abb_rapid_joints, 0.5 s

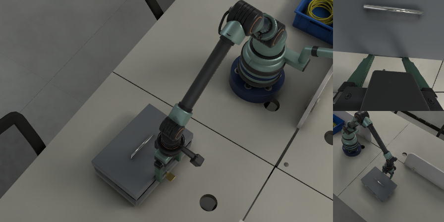R joints 6 35 95 50 90, 454 -49 85, 0 0 -100, -99 11 0, 71. Camera 922 208 1326, -43 -25 -87, -55 83 3
MoveAbsJ [6.2,35.1,94.7,49.9,90.2], vmax, fine, tool0;
g_MoveTo 70.6;

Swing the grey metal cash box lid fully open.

MoveAbsJ [6.6,33.1,93.6,53.0,89.8], vmax, fine, tool0;
g_MoveTo 67.6;
